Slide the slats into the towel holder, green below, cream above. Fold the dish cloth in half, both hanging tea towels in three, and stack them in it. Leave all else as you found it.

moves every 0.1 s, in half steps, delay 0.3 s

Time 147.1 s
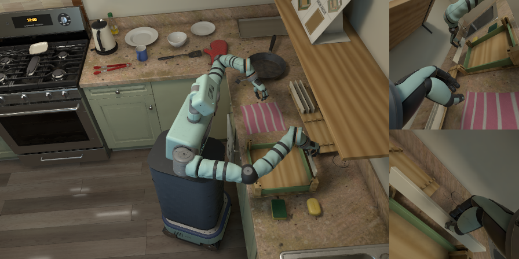C549 R620843495504600501600496499003t513529604i519544606m503546605e536815451 L567825581512599490426516565015t513474604i518447605m504447606e515820659

hold
hold
hold
L497496498
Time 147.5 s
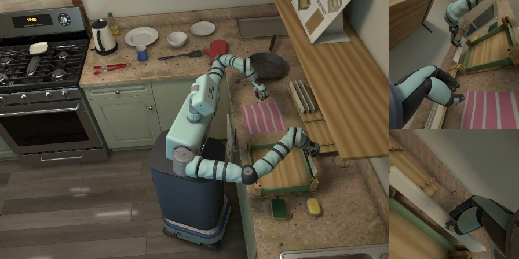C549 R620843495504600501600496499003t513529604i519544606m503546605e536815451 L567825581511599490426515565015t513474604i518447605m504447606e515819659

hold
R497496498 L496496495
hold
hold
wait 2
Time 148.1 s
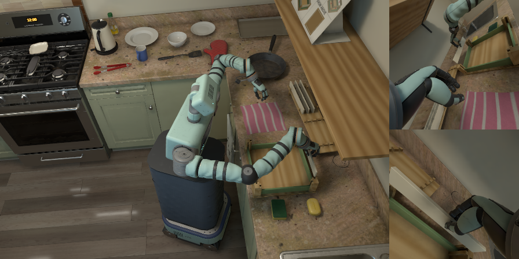C549 R620843495504600501600496499003t513529604i519544606m503546605e536815451 L567825581511599490426515565015t513474604i518447605m504447606e515819659

R497498498
R497500498
R497502498
R497502498500500497500
R495504496
R496506495501498498500
R498506496502498497500
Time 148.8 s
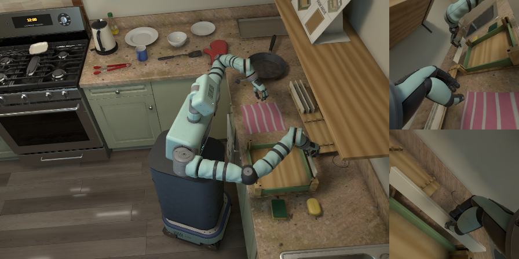C549 R620843495504600501600496499003t513529604i519544606m503546605e536816450 L567825581511599490426515565015t513474604i518447605m504447606e515819659

R497504498
R497502498
hold
R497498500
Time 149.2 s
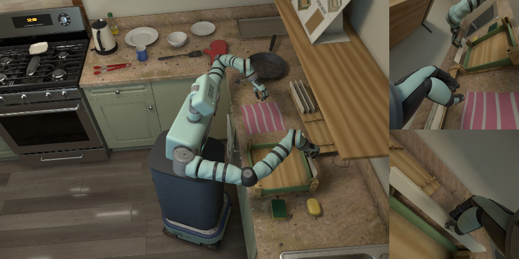C549 R620845494506600501600494500003t513529604i519544606m503546605e535817449 L567825581511599490426515565015t513474604i518447605m504447606e515819659

hold
hold
hold
hold
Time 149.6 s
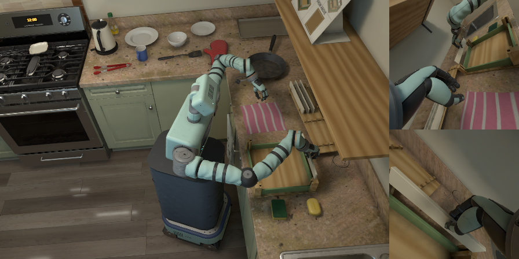C549 R620846494507600501600493500003t513529604i519544606m503546605e535818449 L567825581511599490426515565015t513474604i518447605m504447606e515819659

R497496498500498500500
R497498498
hold
R497500500
R497502500
R497504498
